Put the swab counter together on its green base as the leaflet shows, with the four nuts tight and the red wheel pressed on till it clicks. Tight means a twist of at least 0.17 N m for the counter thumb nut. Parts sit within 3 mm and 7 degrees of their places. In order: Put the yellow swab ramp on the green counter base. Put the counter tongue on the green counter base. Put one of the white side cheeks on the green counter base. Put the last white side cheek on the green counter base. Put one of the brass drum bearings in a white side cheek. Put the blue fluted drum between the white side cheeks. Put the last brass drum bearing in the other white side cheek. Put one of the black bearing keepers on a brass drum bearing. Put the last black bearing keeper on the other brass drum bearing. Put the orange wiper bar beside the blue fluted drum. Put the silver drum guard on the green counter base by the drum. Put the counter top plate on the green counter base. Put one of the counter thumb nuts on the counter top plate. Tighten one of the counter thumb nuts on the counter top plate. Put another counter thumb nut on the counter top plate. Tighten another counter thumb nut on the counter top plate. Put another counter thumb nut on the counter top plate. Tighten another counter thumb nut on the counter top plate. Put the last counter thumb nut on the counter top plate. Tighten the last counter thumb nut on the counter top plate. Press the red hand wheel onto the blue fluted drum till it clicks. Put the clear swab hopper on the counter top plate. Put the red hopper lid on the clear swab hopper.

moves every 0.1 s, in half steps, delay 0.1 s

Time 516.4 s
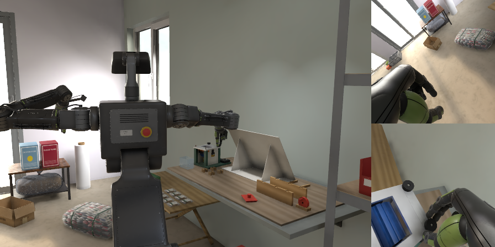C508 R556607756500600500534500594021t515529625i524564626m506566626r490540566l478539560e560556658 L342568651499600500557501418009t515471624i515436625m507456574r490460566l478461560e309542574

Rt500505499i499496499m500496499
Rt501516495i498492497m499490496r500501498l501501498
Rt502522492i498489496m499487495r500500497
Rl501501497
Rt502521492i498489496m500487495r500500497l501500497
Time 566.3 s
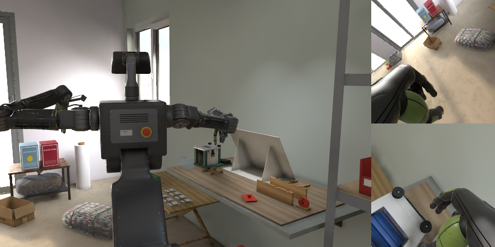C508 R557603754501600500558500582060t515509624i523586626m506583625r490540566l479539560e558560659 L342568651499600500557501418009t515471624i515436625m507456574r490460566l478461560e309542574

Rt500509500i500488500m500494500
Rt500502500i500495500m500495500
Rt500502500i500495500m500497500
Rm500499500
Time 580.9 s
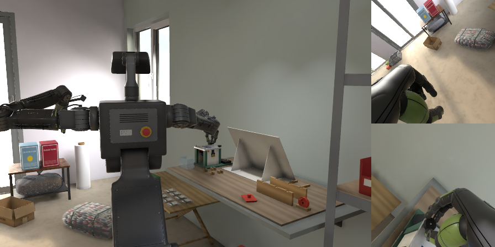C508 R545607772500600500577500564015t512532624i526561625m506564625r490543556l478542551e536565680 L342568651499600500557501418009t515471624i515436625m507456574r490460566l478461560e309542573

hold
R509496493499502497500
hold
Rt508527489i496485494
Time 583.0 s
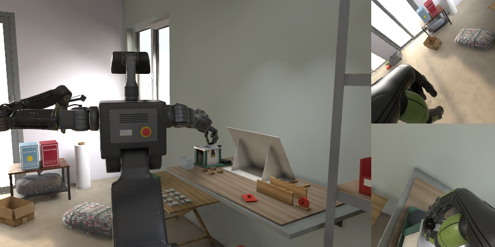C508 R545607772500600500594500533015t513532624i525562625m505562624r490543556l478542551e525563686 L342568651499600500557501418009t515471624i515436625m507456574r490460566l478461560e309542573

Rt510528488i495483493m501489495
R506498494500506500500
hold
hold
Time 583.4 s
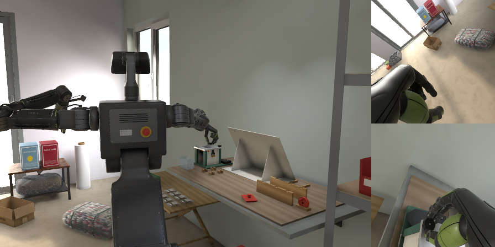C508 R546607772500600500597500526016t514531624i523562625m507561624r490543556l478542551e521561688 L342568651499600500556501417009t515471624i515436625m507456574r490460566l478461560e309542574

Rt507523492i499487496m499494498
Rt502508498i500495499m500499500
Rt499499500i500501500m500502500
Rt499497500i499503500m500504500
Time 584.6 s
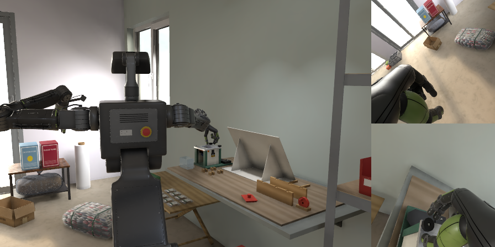C508 R546607772500600500595500531033t515522624i524571626m507570625r490541563l478540557e523561687 L342568651499600500557501418009t515471624i515436625m507456574r490460566l478461560e309542574

R500496500502450501500
R500494500502446501500r500499501l500500501
R498494499500448500500r500499501
R497494501500448500500e539498474
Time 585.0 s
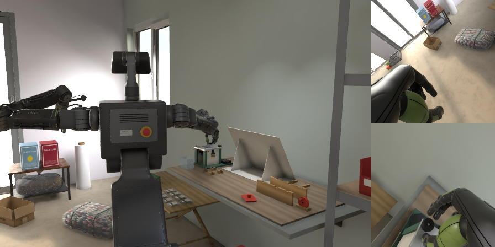C508 R546606772501600500577500563033t515523624i524571626m507570625r490541565l478540559e533565681 L342568651499600500557501418009t515471624i515436625m507456574r490460566l478461560e309542574

R497494501502450501500r500500501l501499501
R500494500502460501500r500500501
R501496498502472501500
R501496498502486501500
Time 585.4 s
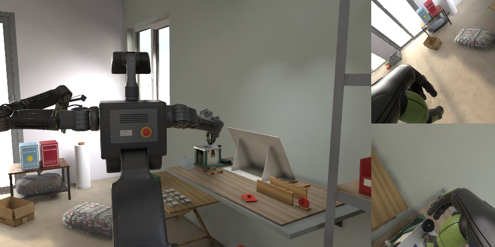C508 R545606773501600500553500585033t515523624i524571626m507570625r490540566l479539560e540565676 L342568651499600500557501418009t515471624i515436625m507456574r490460566l478461560e309542574

hold
hold
hold
R497504497499500502500
R495508496t500505500i500494500m500495500
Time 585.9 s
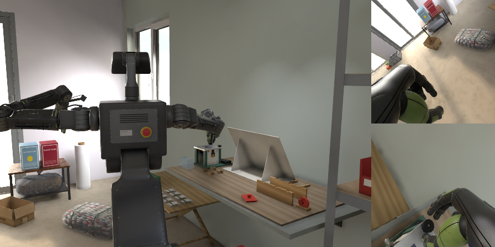C508 R545606773500600500550500587033t515523624i524571626m507570625r490540566l479539560e542565675 L342568651499600500557501418009t515471624i515436625m507456574r490460566l478461560e309542574

R494506498
Rt500505500i500494500
Rt500505500i500494500m500495500
Rt500504500i500494500m499500500
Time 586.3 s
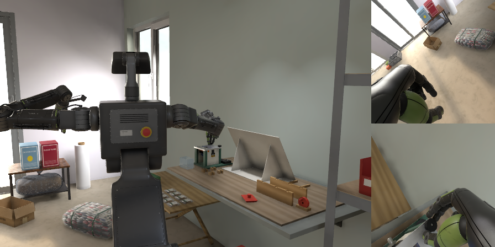C508 R544607773500600500549500587022t515528624i524564626m507566625r490540566l479539560e541566675 L342568651499600500557501418009t515471624i515436625m507456574r490460566l478461560e309542574

Rt500504500i500494500m500501500
Rt500505499i499496499m500497499
Rt501515495i498492497m500490497r500500497l500500498
Rt502517494i498491496l501500497
Rt502519493i498489496m499490496r500500497
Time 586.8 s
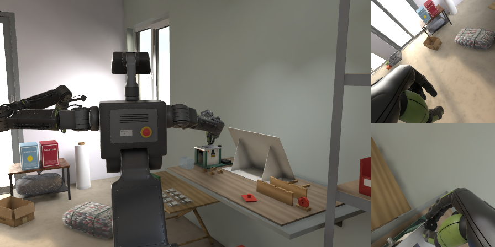C508 R544607773500600500549500587018t515530625i524561626m506565625r490540566l479539559e541566675 L342568651499600500557501418009t515471624i515436625m507456574r490460566l478461560e309542574

Rt502520493r500500497l501501497
Rr500500497
Rr500500497l500500498
Rr500500497l500500498
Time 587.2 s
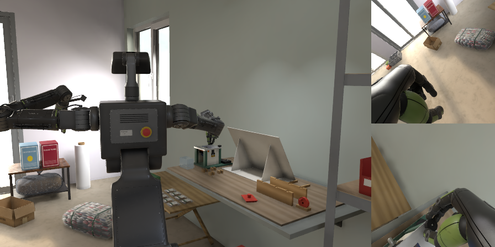C508 R544607773500600500549500587016t515531624i523561626m506564625r490540562l479540556e541566675 L342568651499600500557501418009t515471624i515436625m507456574r490460566l478461560e309542574

R501496496500508500500
R501496496500518500500r500501497l500501498
R501496496500524500500
R503496497500524500500m500490496l500501498
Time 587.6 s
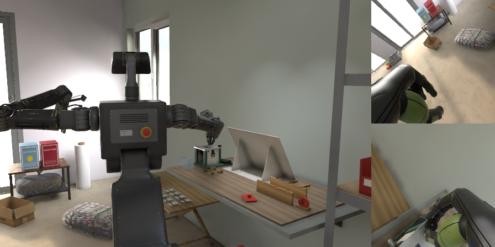C508 R544607773500600500555500584016t515531624i523561626m506565625r490540559l479540553e540566676 L342568651499600500557501418009t515471624i515436625m507456574r490460566l478461560e309542574

R504498495498524499500t502520493i498489496m500489496r499501499
R504498495498524499500t502523491i498488495m500487495l500501499
R505498493498524499500t503525490i498487495m500486494r499501499l500501499
R505498493500524500500t504526490i498487495m499485494r500501499
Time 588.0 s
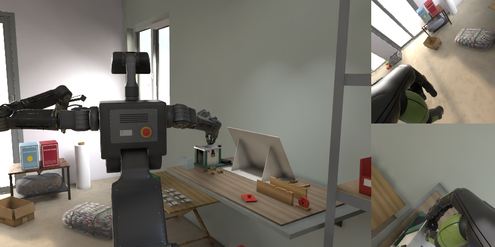C508 R544607773500600500568500573015t514532624i523560625m506565625r490541557l478541552e537566678 L342568651499600500557501418009t515471624i515436625m507456574r490460566l478461560e309542574

R505496493500516500500m499484493
Rr500501499
hold
hold
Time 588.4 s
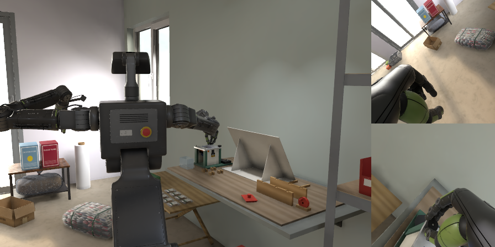C508 R544607773499600500575500566014t514533624i524559625m507565625r490542556l478542551e535566680 L342568651499600500557501418009t515471624i515436625m507456574r490460566l478461560e309542574

R507498492498510499500
R507498492498520499500
R508498490498524499500
R508498490498524499500t506526489
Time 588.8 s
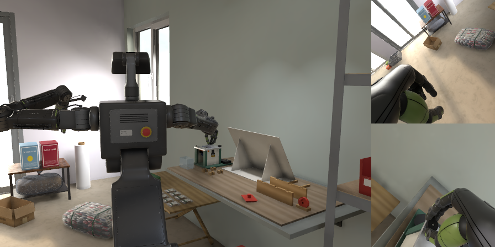C508 R544607773499600500581500559014t513533624i524559625m507566625r490543556l478542551e533565681 L342568651499600500557501418009t515471624i515436625m507456574r490460566l478461560e309542573

R509498488498524499500
R509498488498524499500
R509498488498516499500t508525489m498482492
hold
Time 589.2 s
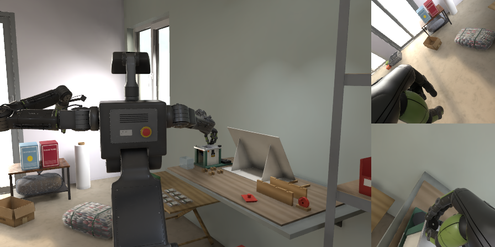C508 R544607773499600500588500547014t512534623i524558625m507567626r490543556l478542551e529564684 L342568651499600500557501418009t515471624i515436625m507456574r490460566l478461560e309542573

Rt509525490
hold
hold
R508498490498508499500
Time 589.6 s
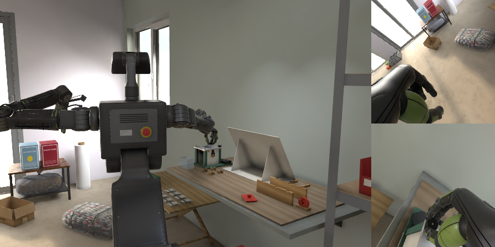C508 R544607773499600500589500546014t513534623i525559625m505566625r490543556l478542551e529564684 L342568651499600500557501418009t515471624i515436625m507456574r490460566l478461560e309542573

R508498490498514499500
R509498488498518499500
R509498488498518499500
R509498488498516499500t509525490i496487495
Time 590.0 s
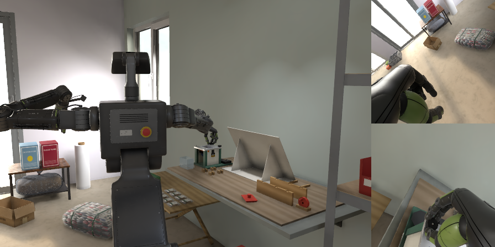C508 R544607773499600500592500539014t513534623i525559625m505566625r490543556l478542551e527564685 L342568651499600500557501418009t515471624i515436625m507456574r490460566l478461560e309542573

hold
hold
R499496496500500500500
hold
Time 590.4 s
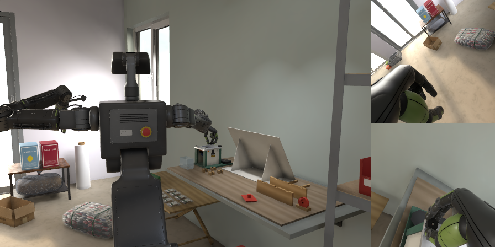C508 R544607773499600500594500535014t513534623i524559625m505566625r490543556l478542551e525563686 L342568651499600500557501418009t515471624i515436625m507456574r490460566l478461560e309542573

hold
Rt502522491i497486494m501480491
hold
Rt498512495i498492497m501487495
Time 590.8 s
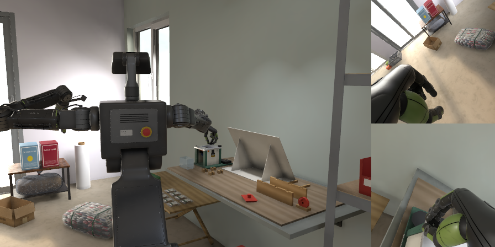C508 R545607774499600501594500535005t524541622i523556624m505566625r490543556l478542551e524563686 L342568651499600500556501417009t515471624i515436625m507456574r490460566l478461560e309542574

R500496489t496497501i500501500m499498500
Rt496493502i501504501m499502500
Rt496492501i500506500m499504500
Rt495487501i500511500m499508499r500499501l500499501
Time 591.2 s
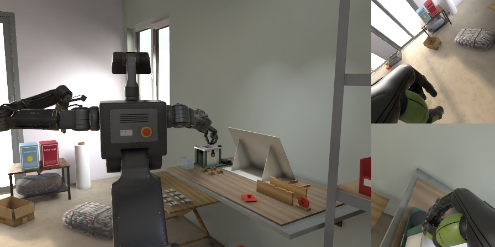C508 R544607773499600501594500535011t523538623i524559625m505568626r490543556l478542551e524563687 L342568651499600500557501418009t515471624i515436625m507456574r490460566l478461560e309542573

Rt494484501i500514500m500509499r500497503
Rt495488501i499513500r500500505l501498505
Rt496494501i500506500m502499500r500499504l501499504
R501492498i500499500m501496500r500500507l501498504
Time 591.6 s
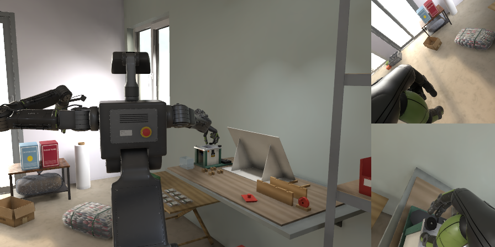C508 R545607772499600500594500535039t517522624i524575625m505577625r490541559l478540554e524563686 L342568651499600500556501417009t515471624i515436625m507456574r490460566l478461560e309542574

R504476495498502499500r500499505l501498503
R507464492m500498500r500500504
R505464493500502500500r500500502l500500502
R501470496
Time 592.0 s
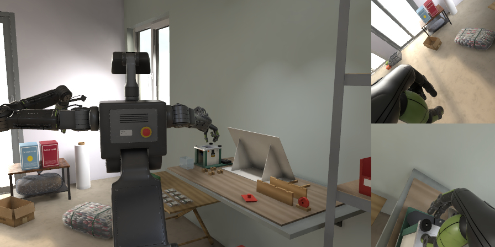C508 R545602772500600500594500534036t515522624i524572625m506573625r490540565l479538558e525561687 L342568651499600500557501417009t515471624i515436625m507456574r490460566l478461560e309542574

hold
R501494498l500501501
hold
hold
R501494498 L501496498
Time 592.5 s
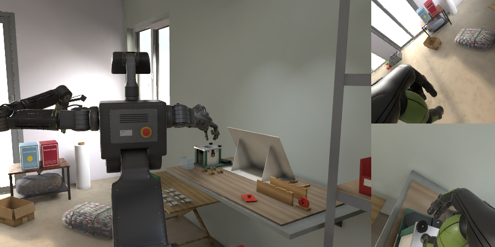C508 R546600772500600500594501533036t515522624i524572625m506572625r490540566l478539559e525560687 L342568651499600500557501418009t515471624i515436625m507456574r490460566l478461560e309542574

R499482497e497484501 L501484498e499486502
R499466497e497466501 L501466498e500468500
R501454498e497454501 L499454497e500454500
R501456498e498456499 L499456497e501454498
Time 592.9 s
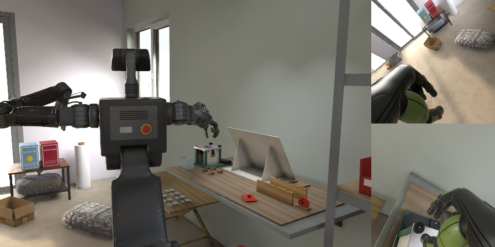C508 R545595772500600500594501533036t515522624i524572625m506572625r490540566l478539559e525556687 L342563651499600500556501417009t515471624i515436625m507456574r490460566l478461560e309539574

R499464497e497464501 L501464498e500462500
R499478497e499478502 L501478496e499478502
L501492496
hold
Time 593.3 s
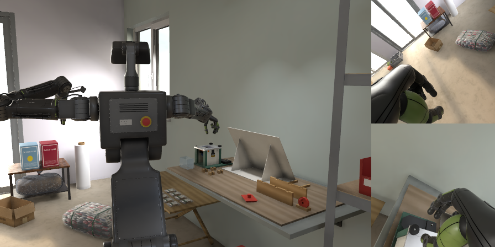C508 R545589772500600500594501533036t515522624i524572625m506572625r490540566l478539559e525549687 L342557651499600500557501418009t515471624i515436625m507456574r490460566l478461560e309531574

hold
hold
hold
B499496502
B495486509
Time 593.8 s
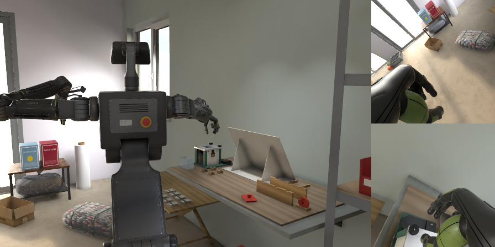C508 R545589772500600500594501533036t515522624i524572625m506572625r490540566l478539559e525549687 L342557651499600500557501418009t515471624i515436625m507456574r490460566l478461560e309531574

B490472517
B486460524
B483451529
B482445533
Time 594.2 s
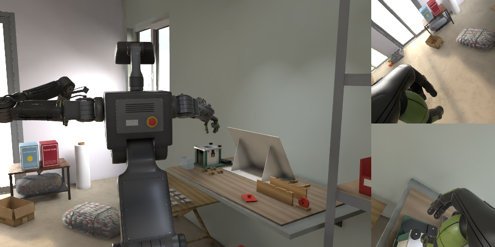C508 R547588775500600500593500538036t515522624i524572625m506572625r490540566l478539559e532549689 L349557646500600500560500420009t515471624i515436625m507456574r490460566l478461560e321531568

B482445533
B483449531
B486458526
R492494497 B489469519
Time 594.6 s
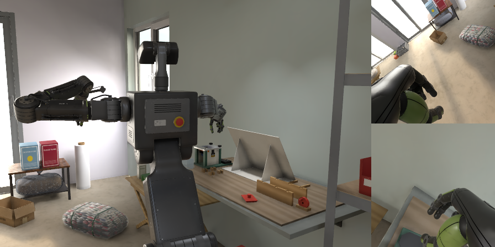C508 R555589784499600500589501546036t515522624i524572625m506572625r490540566l478539559e546549697 L371556636499600500568501426009t515471624i515436625m507456574r490460566l478461560e348531554

B494482511
hold
hold
hold
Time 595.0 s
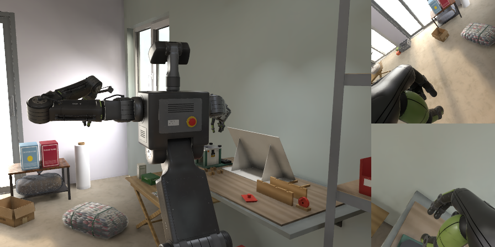C508 R557589787499600500587501550036t515522624i524572625m506572625r490540566l478539559e552549700 L378557632499600500570501429009t515471624i515436625m507456574r490460566l478461560e360531549

hold
hold
hold
hold
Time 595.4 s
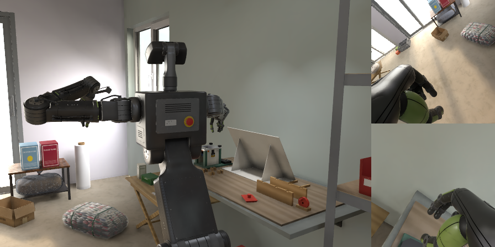C508 R556589787500600500587500550036t515522624i524572625m506572625r490540566l478539559e552549700 L377557632499600500570501429009t515471624i515436625m507456574r490460566l478461560e359531550

hold
hold
hold
hold
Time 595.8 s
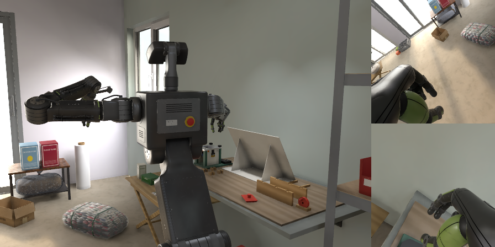C508 R557589787500600500587501550036t515522624i524572625m506572625r490540566l478539559e552549700 L377557632499600500570501429009t515471624i515436625m507456574r490460566l478461560e359531550

Re504488501
Re508480501
Re508478501
R501496498e506478500
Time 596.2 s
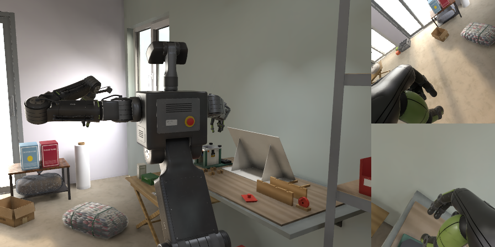C508 R556589787500600500587500550036t515522624i524572625m506572625r490540566l478539559e553547700 L377557632499600500570501429009t515471624i515436625m507456574r490460566l478461560e359531550

Re504478501
R501494498e504478499
Re501478503
Re503478499
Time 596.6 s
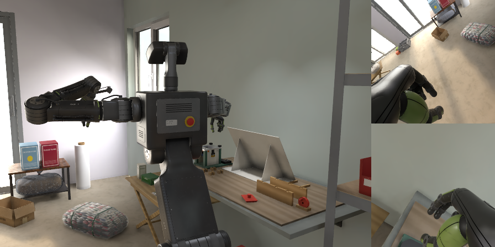C508 R556589787500600500587501550036t515522624i524572625m506572625r490540566l478539559e554542700 L377557632499600500570501429009t515471624i515436625m507456574r490460566l478461560e359531550

hold
hold
hold
R519500488500506500500i500501500
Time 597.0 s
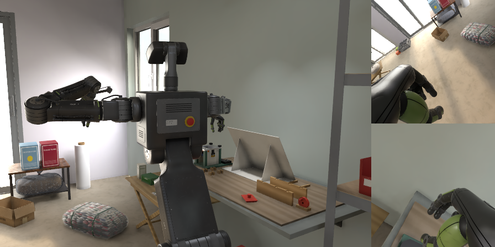C508 R557589787500600499587501550036t515522624i524572625m506572625r490540566l478539559e555539700 L377557632499600500570501429009t515471624i515436625m507456574r490460566l478461560e359531550

R539506474500512500500t500505500i500498500m500498500r500500499
R567512456502518501500t499500500i500501500m500501500r500500501e565504479
R585518446502522501500t500504500i500498500m500498500r500500499e577502468
R596520439500526500500t500498500i500500501m501500500r500500501e575502463
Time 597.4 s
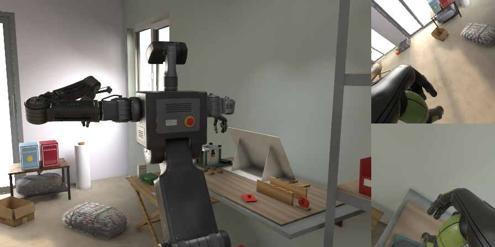C508 R564591782500600500590500543032t515524624i524571625m506571625r490540566l478539559e563540697 L377557632499600500570501429009t515471624i515436625m507456574r490460566l478461560e359531550

R595520436500528500500
R596520435500528500500m500501500
R594520434500528500500
R592520429499528502500i500500499
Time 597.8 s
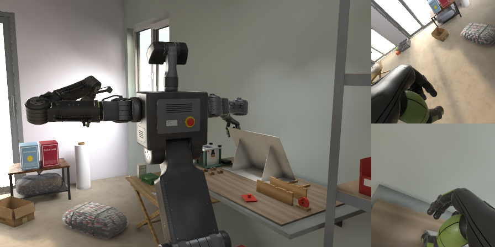C508 R584595769500600501597500524034t515523624i524572626m507571625r490540566l478539559e579541688 L378557632499600500570501429009t515471624i515436625m507456574r490460566l478461560e359532550

R587520425499528502500
R583520422499528502500
R580520418499528502500
R579520416499528504500
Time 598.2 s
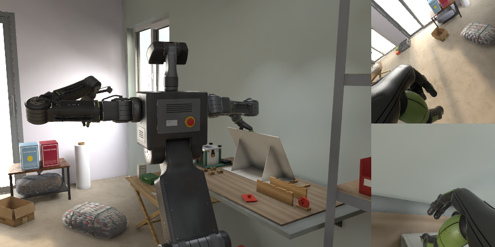C508 R603601753499600501600501503035t515522624i524571625m506572625r490540567l478539559e591540677 L378557632499600500570501429009t515471624i515436625m507456574r490460566l478461560e359532550

R577520415499526504500
R576520413501526503500
R575520415501528503500
R572520418499526504500
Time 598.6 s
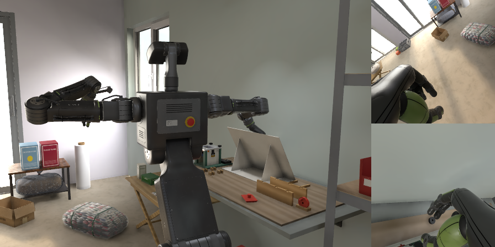C508 R620606735497600502599503483035t515522624i524571625m506572625r490540567l478539559e601537665 L378557632499600500570501429009t515471624i515436625m507456574r490460566l478461560e359532551

R566518424499524504500
R548512443499518502500
R531508462500512500500
R513502481500506500500
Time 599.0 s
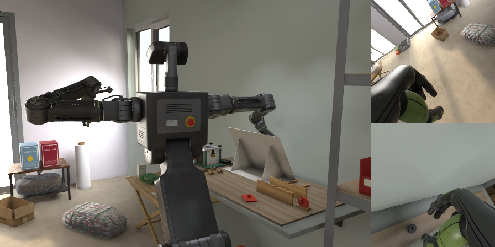C508 R633610719495600502594505466035t515522624i524571625m506572625r490540567l478539559e605532656 L378557632499600500570501429009t515471624i515436625m507456574r490460566l478461560e359532551

hold
hold
hold
R500498500
R500500500t500498500i500502500m500502500
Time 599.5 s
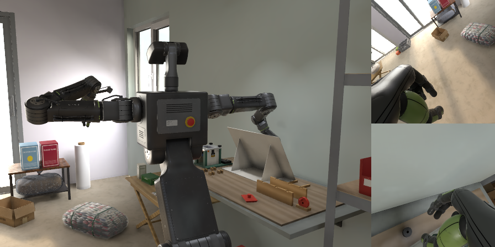C508 R635610717495600502593505464035t515522624i524571625m506572625r490540567l478539559e606532655 L378557632499600500570501429009t515471624i515436625m507456574r490460566l478461560e359532551

R497518501
R495538502499500502500
R494558504
R494566504
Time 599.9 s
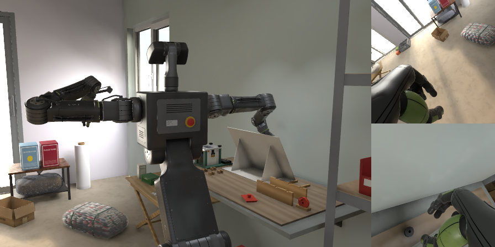C508 R635615718495600502593506464038t515521624i524573625m506574625r490540567l478539559e605533657 L378557632499600500570501429009t515471624i515436625m507456574r490460566l478461560e359532551

R494566504501500503500
R497562503
R497556501
R496548499
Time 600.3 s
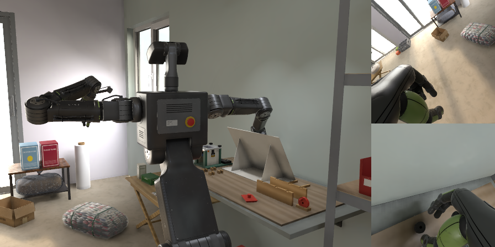C508 R634629719493600502593507464038t515521624i524573625m506574625r490540567l478539559e602539663 L378557632499600500570501429009t515471624i515436625m507456574r490460566l478461560e359532551

R499534497e488512517
R499522497
R497508501
R499502497
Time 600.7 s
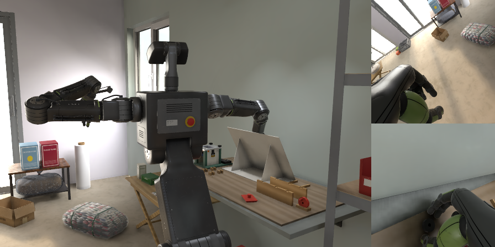C508 R634638719493600503593508464038t515521624i524573625m506574625r490540567l478539559e599542667 L378557632499600500570501429009t515471624i515436625m507456574r490460566l478461560e359531550

Rt500505500i500496500m500496500
hold
Rt500505500
Rt500504500i500496500m500496500
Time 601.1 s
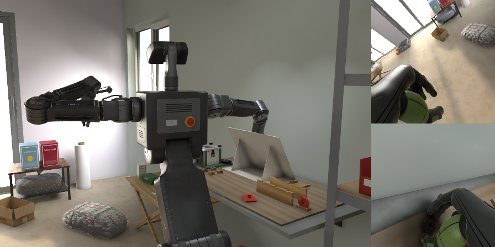C508 R634638719494600503593507464033t515524624i524572625m506571625r490540567l478539559e599543667 L378557632499600500570501429009t515471624i515436625m507456574r490460566l478461560e359531550

Rt500504500m500496500
Ri499496500m500496500
Rt500504500i499496500m500496500
Rt500504500i499496500m500496500
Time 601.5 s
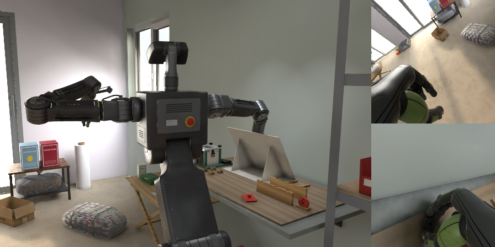C508 R634638719494600503593507464025t515528624i524569625m506566625r490540567l478539559e599543667 L378557632499600500570501429009t515471624i515436625m507456574r490460566l478461560e359531550

Ri500496500m500496500
Rt500499500i500496500m500501500
Ri500496500
Rt500501500i499500500m500499500
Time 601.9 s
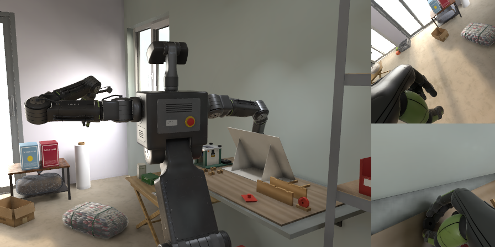C508 R634638719494600502593507464020t515530625i524566625m506564625r490540567l478539559e599543667 L378557632499600500570501429009t515471624i515436625m507456574r490460566l478461560e359531550

Rt500508498i500498499m500496499r500500499
Rt501514496i499496498m500493498r500500497l501500497
Rt501516495i499493498m500493497
Rt501514496r500500497
